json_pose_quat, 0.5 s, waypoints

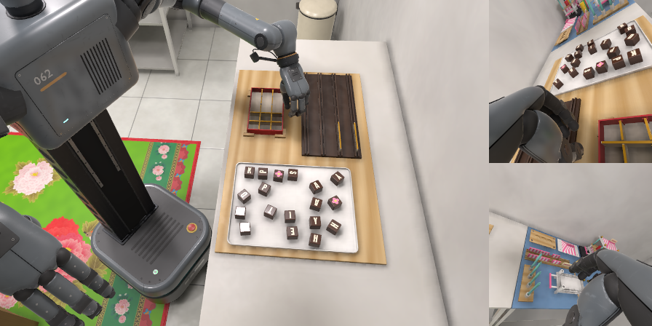R 461 -258 456, 1 -1 -100, 100 0 1, 96, tips 17 -13 122, 29 106 123, 6 107 125, -18 107 121. L 409 445 84, 3 -3 -100, -87 49 -4, 17, tips 17 -30 123, 25 -63 125, 6 -64 125, -13 -40 67. Camera 731 -229 890, -34 44 -83, 82 57 -3
{"right": {"position": [0.461, -0.258, 0.456], "rotation": [0.005, 0.706, 0.708, 0.000], "gripper": 0.096, "thumb": [0.017, -0.013, 0.122], "index": [0.029, 0.106, 0.123], "middle": [0.006, 0.107, 0.125], "ring": [-0.018, 0.107, 0.121]}, "left": {"position": [0.409, 0.445, 0.084], "rotation": [0.007, -0.504, 0.863, -0.021], "gripper": 0.017, "thumb": [0.017, -0.030, 0.123], "index": [0.025, -0.063, 0.125], "middle": [0.006, -0.064, 0.125], "ring": [-0.013, -0.040, 0.067]}}

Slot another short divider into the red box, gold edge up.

{"right": {"position": [0.462, -0.258, 0.456], "rotation": [0.003, 0.708, 0.706, 0.001]}, "left": {"position": [0.528, 0.466, 0.084], "rotation": [0.006, -0.791, 0.612, 0.001], "thumb": [0.016, -0.030, 0.123], "middle": [0.006, -0.064, 0.124], "ring": [-0.013, -0.040, 0.065]}}
